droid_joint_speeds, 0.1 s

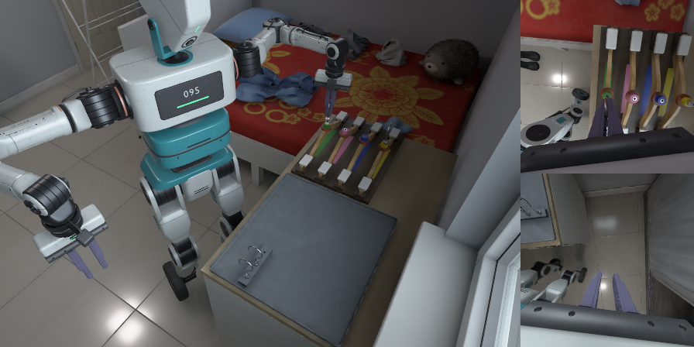R joints 116 77 -107 108 -82 96 -159, 398 -404 1028, 0 0 -100, 17 -99 0, 26. L joints 99 132 -95 124 86 -95 -61, 153 545 954, 0 0 -100, 79 61 0, 3. Torso joints 395. Base. Camera 988 -308 1772, -60 38 -70, 55 84 -2

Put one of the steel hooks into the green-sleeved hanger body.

[0.00, 0.00, 0.00, 0.00, 0.00, 0.00, 0.00, 0.80, -0.01, -0.01, -0.11, -0.03, -0.06, 0.10, -0.01, 1.00, 0.000, 0.000, 0.000, 0.00]
